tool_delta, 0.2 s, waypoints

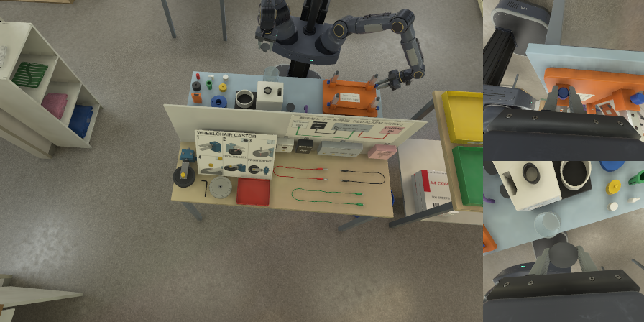R 119 1287 1178, 0 100 0, -96 0 29, 52. L 832 1513 1076, -70 71 7, -10 0 -100, 20. Base. Camera 1570, -1 93 36, 100 1 0

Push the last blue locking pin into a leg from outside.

R500500500500500500490 L491500509500500500480
